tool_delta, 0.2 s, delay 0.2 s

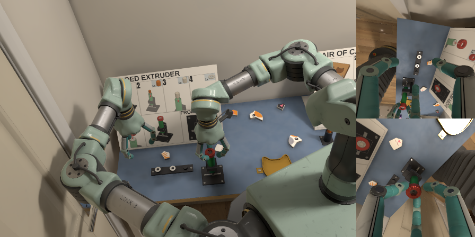R -17 922 699, 0 100 0, 19 0 -98, 34, tips 0 -25 145, 20 16 145, -20 15 147. L -261 870 719, 0 100 0, -64 0 77, 79, tips 0 48 147, 41 -24 147, -41 -24 147. Base. Camera 1079, -10 73 68, 99 14 0

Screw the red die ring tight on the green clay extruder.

R502500501500500377484t500501500i500500501m511497497 L499500500500500500499t500500500i500500500m500500500 B500500500
